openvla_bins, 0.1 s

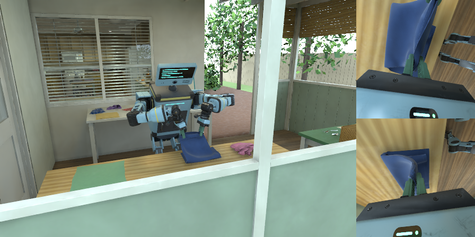R 39 132 1724, 26 90 35, -37 -25 90, 7. L 167 117 1763, -22 96 16, -36 -24 90, 12. Base. Camera 1547, -2 -96 -26

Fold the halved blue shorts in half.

128 128 128 128 128 128 10 128 128 128 128 128 128 15 128 128 128
